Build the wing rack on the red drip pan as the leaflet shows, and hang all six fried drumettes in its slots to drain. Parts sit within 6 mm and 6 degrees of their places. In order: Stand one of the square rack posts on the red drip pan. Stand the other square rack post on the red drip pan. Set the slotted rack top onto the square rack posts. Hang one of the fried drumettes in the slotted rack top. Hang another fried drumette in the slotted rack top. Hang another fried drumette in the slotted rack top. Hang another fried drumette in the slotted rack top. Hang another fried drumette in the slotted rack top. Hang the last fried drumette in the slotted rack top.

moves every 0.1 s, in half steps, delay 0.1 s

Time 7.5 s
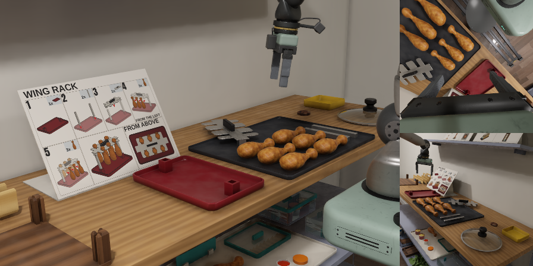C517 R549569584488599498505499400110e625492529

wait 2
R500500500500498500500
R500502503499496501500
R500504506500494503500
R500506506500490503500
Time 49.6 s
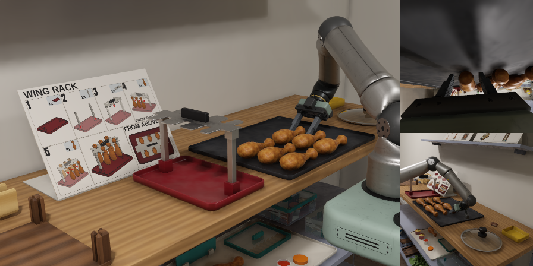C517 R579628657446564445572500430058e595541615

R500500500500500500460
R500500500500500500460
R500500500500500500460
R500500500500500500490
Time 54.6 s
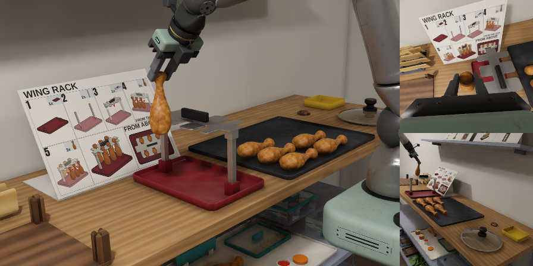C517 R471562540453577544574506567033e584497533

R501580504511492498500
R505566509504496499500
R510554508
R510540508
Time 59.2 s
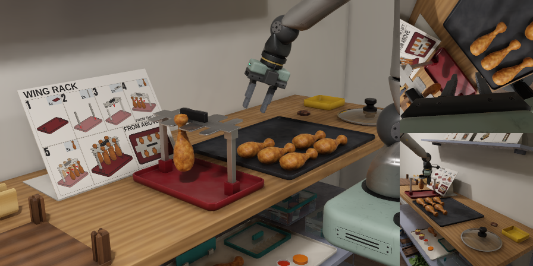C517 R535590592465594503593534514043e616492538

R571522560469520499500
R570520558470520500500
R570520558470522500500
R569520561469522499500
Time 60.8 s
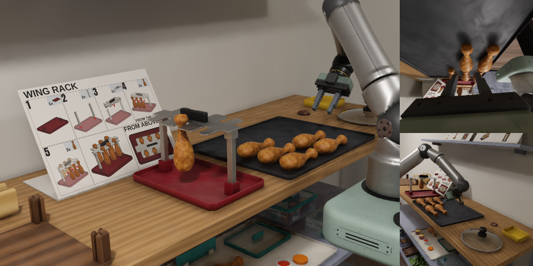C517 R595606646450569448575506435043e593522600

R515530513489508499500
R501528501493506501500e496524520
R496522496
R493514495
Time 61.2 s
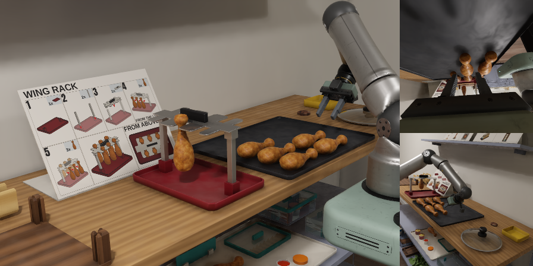C517 R598613648446564445571500430043e595530609

R497506497500500500500
hold
hold
hold
R496518496500500500515
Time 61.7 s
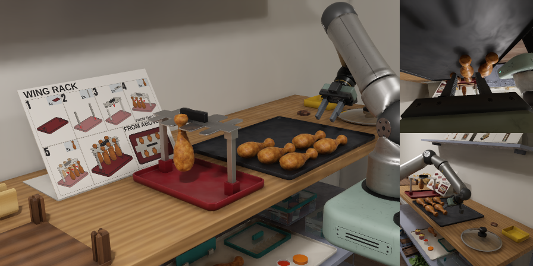C517 R597613648446564445571500430043e595531609

R490538492
R489546491
R491544490
R491538490
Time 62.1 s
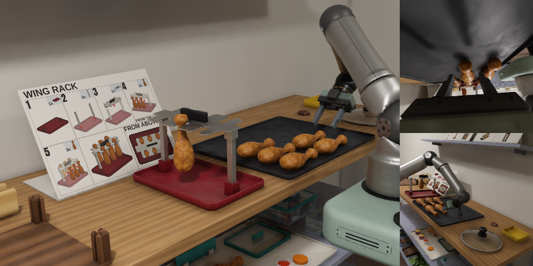C517 R596620647446564445571500430058e594533610

R491530490
R492522491
R492514494
R494508497
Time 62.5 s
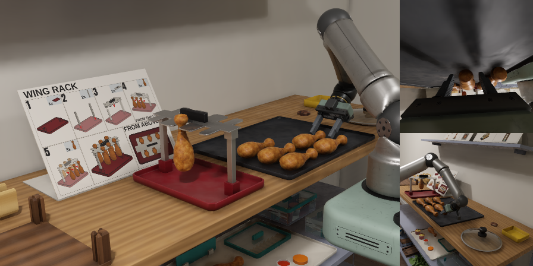C517 R594627644446564445571500430058e593535612

hold
hold
hold
R500498500500500500460
R500500500500500500460
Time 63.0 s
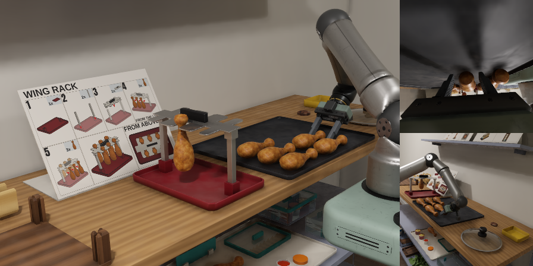C517 R593628644446564445571500430058e592535611

R500500500500500500460
R500500500500500500490
R500500500500500500490
R500500500500500500490
R500500500500500500490
hold
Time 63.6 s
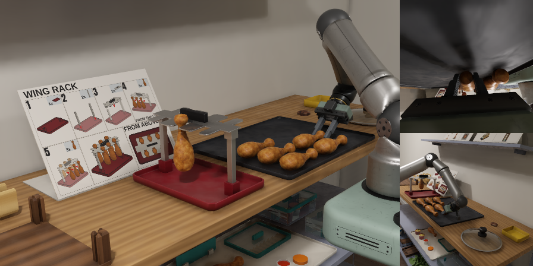C517 R593628644446564445571500430033e592535612

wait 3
R497476497504496499500
R492450491507494499500
R488430487511492501500
R485420484513490502500e488442446
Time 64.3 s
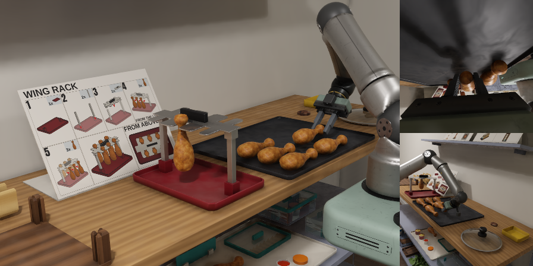C517 R592619642449568447574504433033e591527605

R470420473517488501500
R455426463520486501500
R445432455521484500500
R440440452523484501500
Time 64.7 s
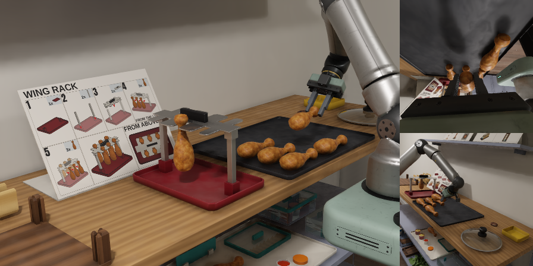C517 R583602634454576453581514443033e589511587

R434444449523484501500
R437444449523484501500
R436444450523482501500
R436442450523482501500
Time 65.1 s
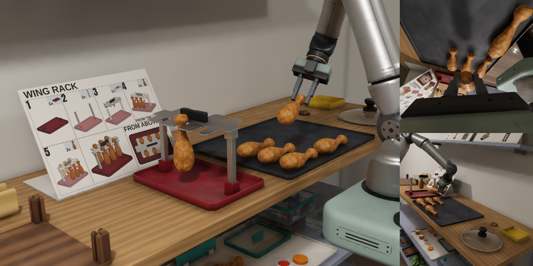C517 R570591624459583462586523455033e592501569

R436444450523484501500
R436442450524484503500
R436442450524482503500
R436442450523484501500
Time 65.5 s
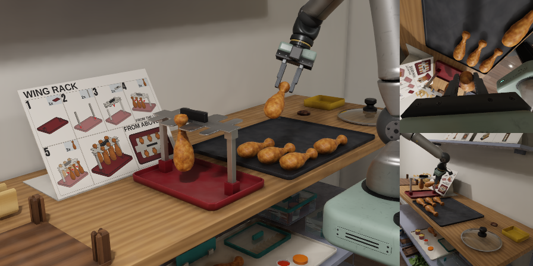C517 R556579613463589473591530472033e603494551

R436444450523484501500
R436444450523482501500
R434442452523484501500
R433440450524484503500
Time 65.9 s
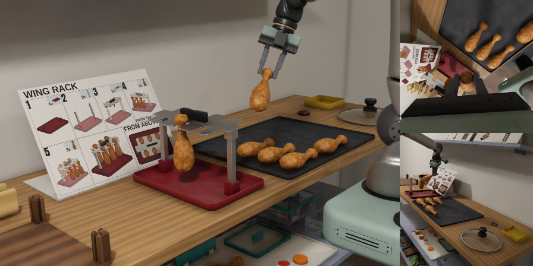C517 R542566602465593485594534490033e615492541

R434442449524482503500
R433442450523482501500
R433446450524484500500
R430452447524484500500
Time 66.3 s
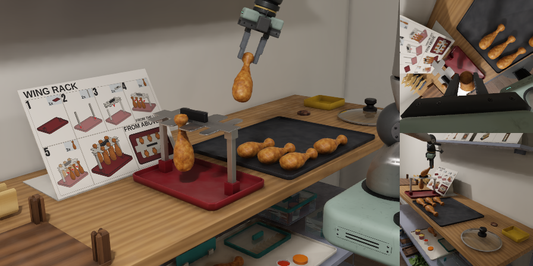C517 R527554590466594499594534509033e619492537

R428462444524484503500
R422472444524482503500
R421480443524482500500
R418486440524484500500
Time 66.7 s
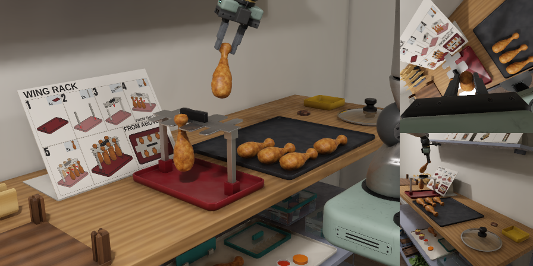C517 R508545576465592515591530530033e614492536

R418488440525484501500
R419486441524482503500
R419488441523482501500
R419490441524484500500
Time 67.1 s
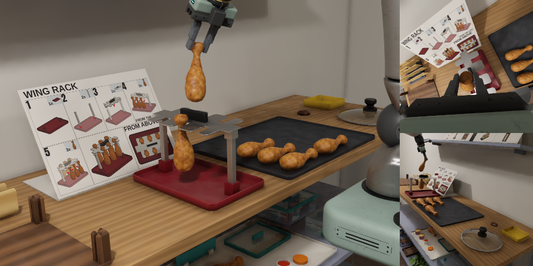C517 R492543564462589526586524545033e606492536

R418490440525484501500
R418494442525482501500
R421514453525482501500
R426540467523484501500e436520480
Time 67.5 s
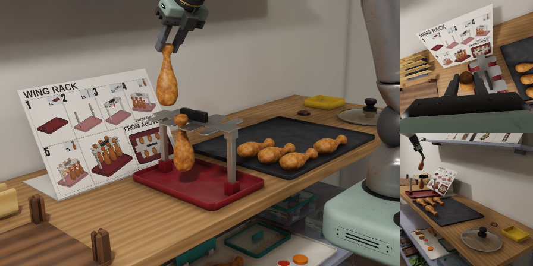C517 R474542551457582538579514559033e591495535

R441566489520486501500
R457584507517488501500
R468592518513490499500
R474592519510492499500
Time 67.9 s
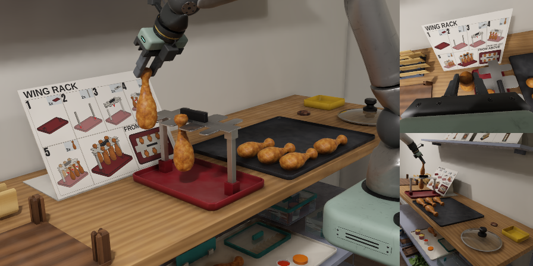C517 R461560550453576545572504569033e578500532

R484586518508494500500
R492576515506496500500
R502562514
R507552510
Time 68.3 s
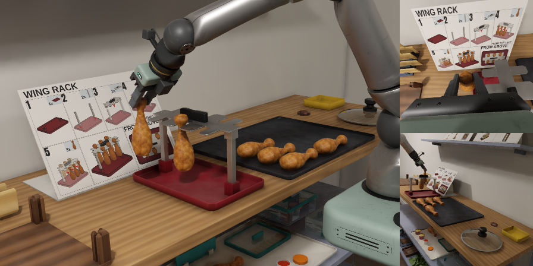C517 R458576553451573547570501572033e573502531

R510538508
R507528505
R503514503
R501506501501500499500
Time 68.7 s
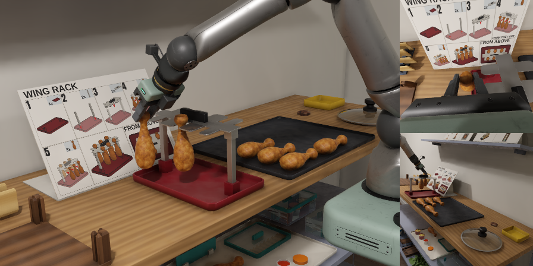C517 R459584554451573547570501572033e571503530

hold
hold
hold
R512500510
R526500522
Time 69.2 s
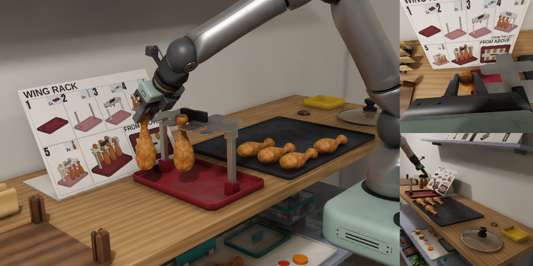C517 R460584554451573547570500572033e570503530

R534498531
R534500531
R531500531
R527500527
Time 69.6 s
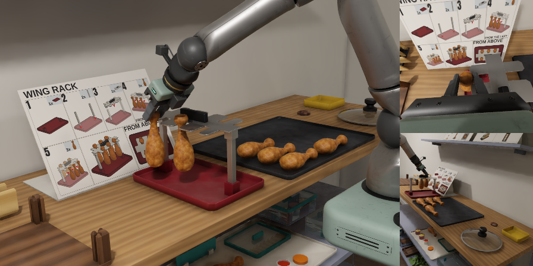C517 R466585560451573547570500572033e576501532

R520504519
R514506512
R508506506
hold
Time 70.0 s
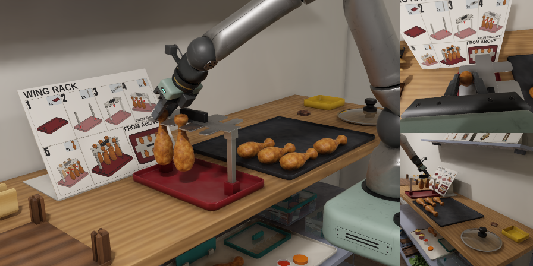C517 R471585565451573547570500572033e579499533

R500500500
hold
R500500500499500499510
hold
R499500499
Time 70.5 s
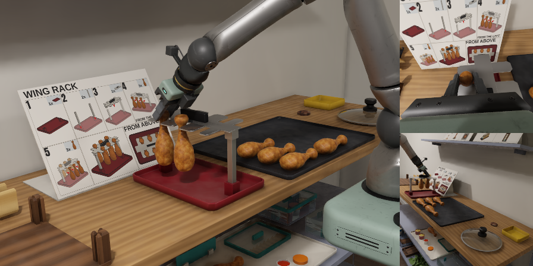C517 R471586565452574547570500572038e579499534

hold
hold
hold
R501496499
R506476495499502501500
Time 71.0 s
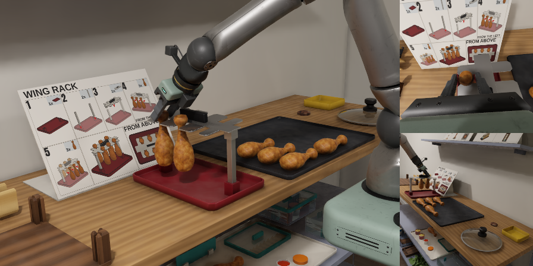C517 R471586565452574547570500572043e579499534

R515456489496504501500
R534454496490506501500
R555466510483510499500
R571490527477516499500
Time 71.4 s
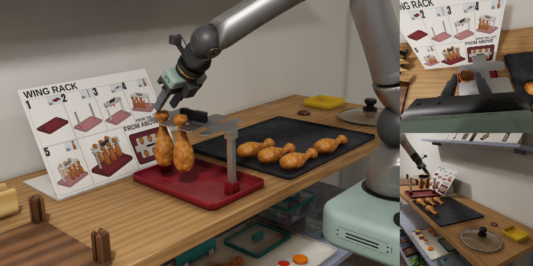C517 R475578564453575545572503569043e585497534

R582514539472520499500
R587524545470520500500
R590524545470520500500
R589522544469520499500
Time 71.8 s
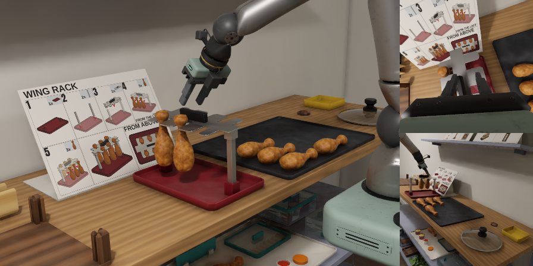C517 R495580573459585534582518555043e601493538

R587522545469520499500
R589524544469522499500
R587522542470522500500
R587522545470520500500
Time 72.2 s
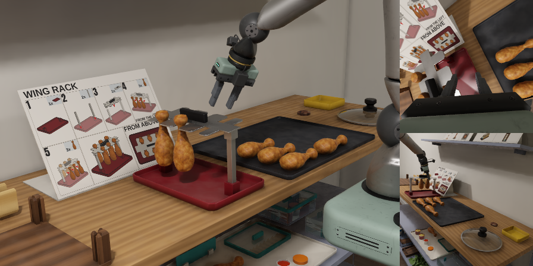C517 R512584582463591521588527538043e609492538

R587522545469520499500
R587522542469520499500
R587522542470520500500
R586522544470520500500
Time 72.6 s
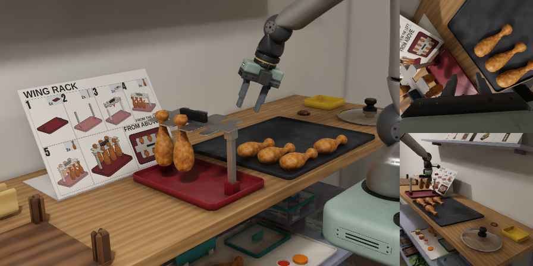C517 R531589592466594505593533517043e614492539

R586522544469520499500
R586520544469520499500
R586520544469520499500
R586520544469520499500
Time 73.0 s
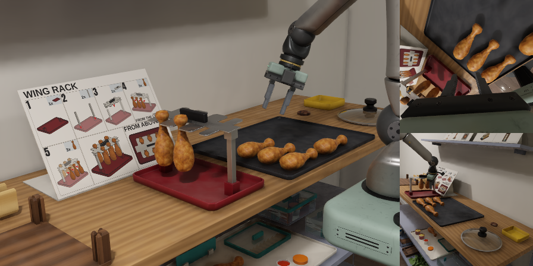C517 R551594602465593488594534494043e611492543

R586520544470522500500
R584520545472520499500
R584520545470520497500
R584520545469520499500
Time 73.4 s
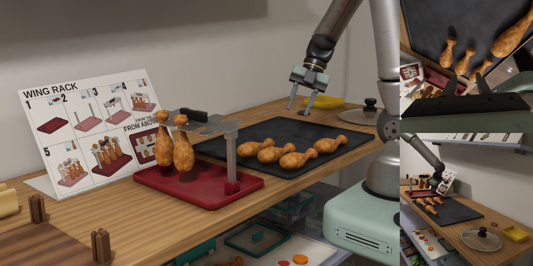C517 R570598612462588472591530471043e602495555

R586518544470520500500e463538593
R584518545470520500500
R583518543470520500500
R583518543470520500500
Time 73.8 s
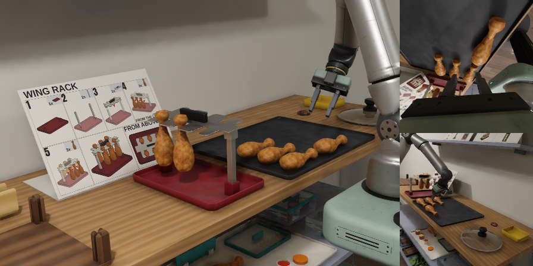C517 R588602623457580458585520451043e594503575

R580518543472520499500
R572516540475518499500
R562516533476516500500
R540524520482512501500
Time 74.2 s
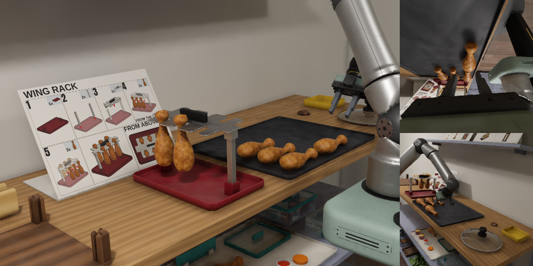C517 R606606632450570449576508436043e597516596

R521530508489508499500
R504528499494504500500
R495524494497502500500
R495514494
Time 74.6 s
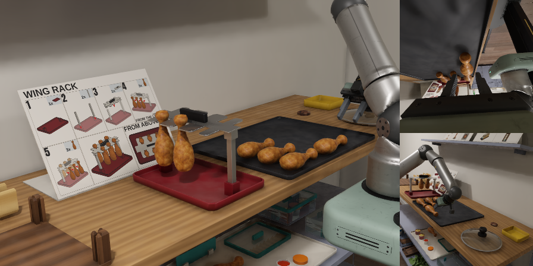C517 R612611635446564445572501430043e600524605

hold
R500502500
hold
hold
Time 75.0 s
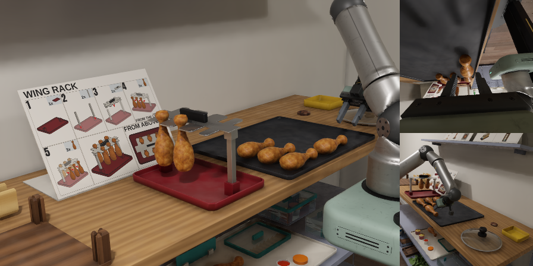C517 R611613634446564445571500430043e600524605

hold
R496518496500500500515
R490538492
R489546491e487522515
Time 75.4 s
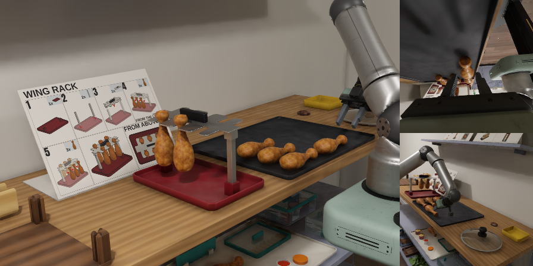C517 R610616634446564445572500430056e600525605

R492544491
R492538491
R491530490
R489522491
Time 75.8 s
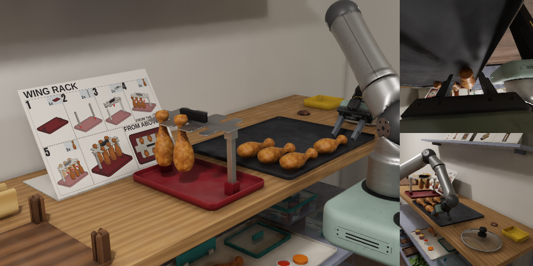C517 R608625632446564445571500430058e597529608

R492514494
R496508496
hold
hold
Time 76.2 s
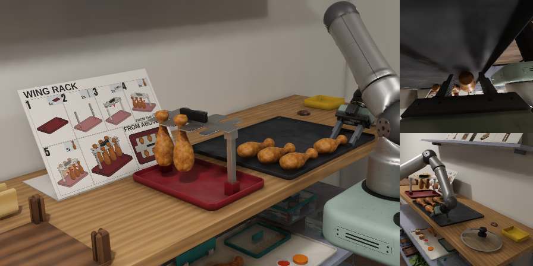C517 R607628630446564445571500430058e597530609

hold
R500498500500500500460
R500500500500500500460
R500500500500500500460
R500500500500500500490
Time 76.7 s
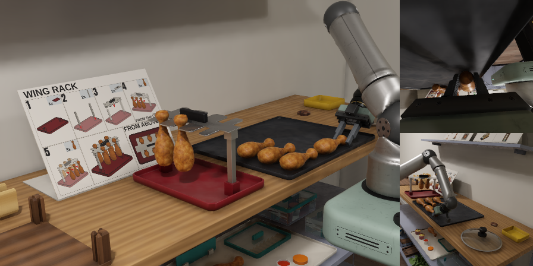C517 R607628630446564445571500430034e596530609

R500500500500500500490
R500500500500500500490
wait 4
R496476496503498500500
R492450491507494499500
R488428487511492501500
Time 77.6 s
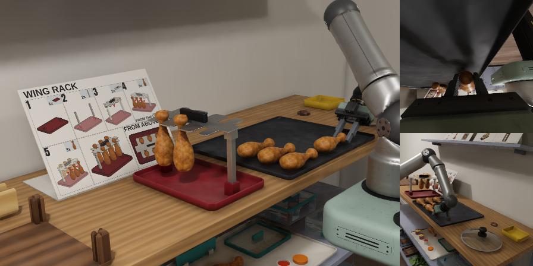C517 R606623629448566446573502432033e596525605

R484420485513490502500
R469420474517488501500
R451428461520486501500
R440436455520486501500
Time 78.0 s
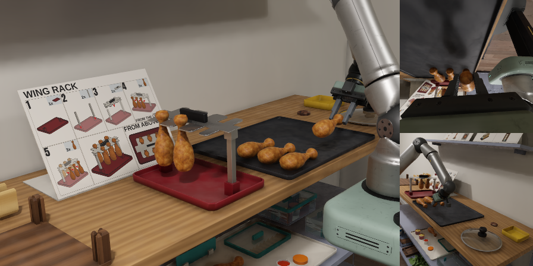C517 R599606623452573451579511440033e595509586

R434444452521484500500
R432446449523484501500
R432446449524484503500
R434446452523484501500
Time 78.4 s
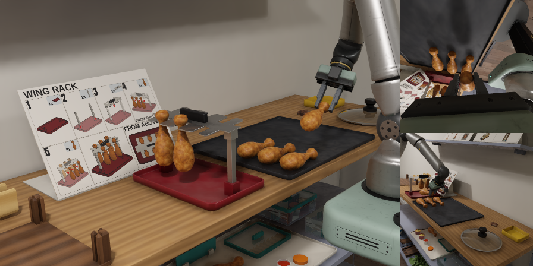C517 R584594612458582460586521453033e602496560

R433446450523484501500
R432446449523484501500
R433446450521482502500
R431446452521482502500
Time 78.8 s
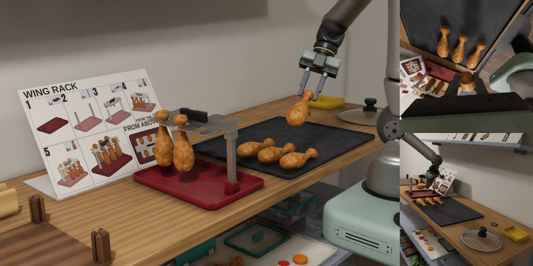C517 R571583602462587470590528467033e614492544

R431446452523484501500
R430446450523484501500
R430446450523484501500
R431446452523484501500
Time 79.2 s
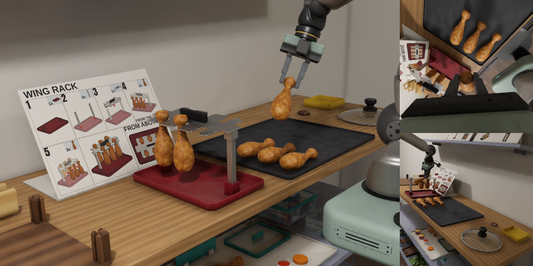C517 R556572591465592482593533484033e627493532

R430444450523484501500e526504490
R430446450523484501500
R430448450523484501500
R429452449523484501500
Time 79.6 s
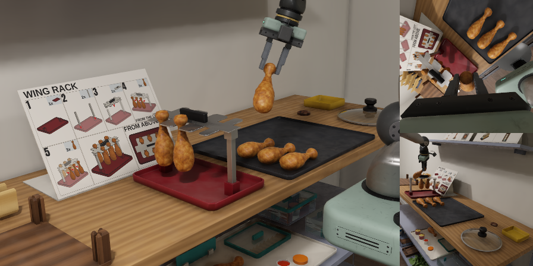C517 R540560579466594495594534502033e633493529

R428458444523482501500
R426468437523482501500
R425478433523484501500
R425486433525484501500
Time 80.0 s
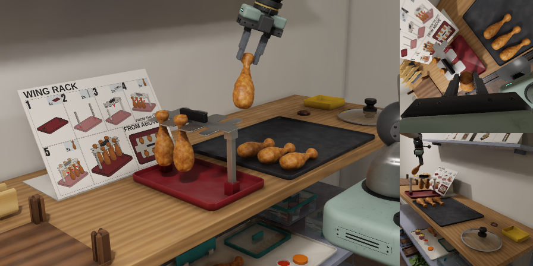C517 R524551566466594508592532521033e630493529

R427488432524482500500
R425488430523482501500
R425488433523484501500
R427488432523484501500
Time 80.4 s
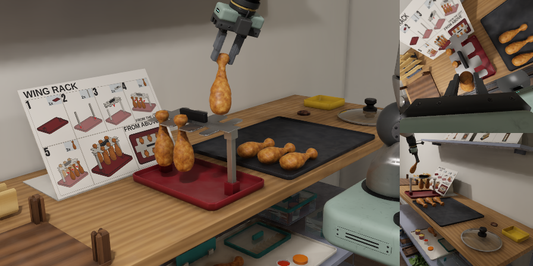C517 R506548549464590523588525540033e617492532

R425488430523484501500
R427494432525482501500
R429506434527480500500
R442536448527480500500
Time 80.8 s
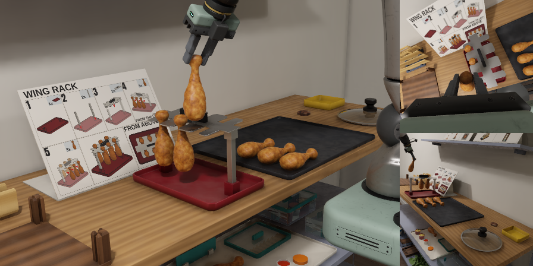C517 R491547535460585534582517554033e606492533

R456566464528482501500
R477586481525482501500
R489592491521482500500
R497588500517488501500
